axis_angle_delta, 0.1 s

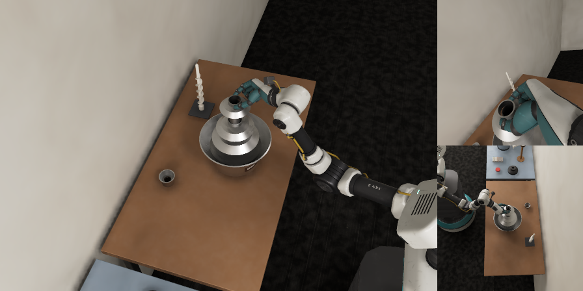R 686 -434 329, 78 26 -58, 32 -95 1, 26, tips 16 17 124, 14 72 125, 6 45 62, -10 43 56, -22 42 51. Base. Camera 417 533 1397, 20 -57 -79, -96 -28 -4

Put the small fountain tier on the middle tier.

position: 0.0 0.0 -0.5; gripper: 1.1; thumb: 0.1 1.8 -0.3; index: 0.3 -1.7 -0.5; middle: 0.0 0.0 0.0; ring: 0.0 -0.1 0.0; little: 0.0 0.0 0.0
base: 0.0 0.0 0.0
